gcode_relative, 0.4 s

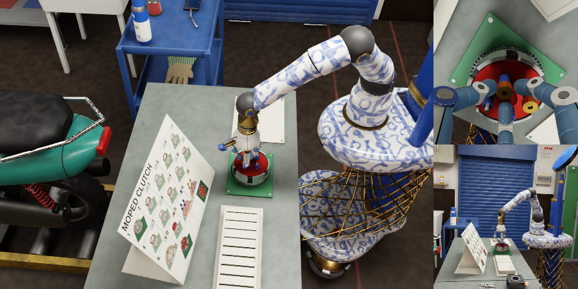R 521 123 109, 0 -1 -100, -15 -99 1, 23, tips 0 -20 146, 17 9 145, -17 10 145. Base. Camera 735 972 1212, -9 -64 -76, -99 15 -1

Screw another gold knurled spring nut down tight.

G91 G1 X0.0 Y0.2 Z0.9 A0.2 B0.2 C48.5 S25.7
M100 (thumb) 0.0 -1.0 0.1
M100 (index) 1.2 0.8 0.9
M100 (middle) -1.2 0.8 0.9
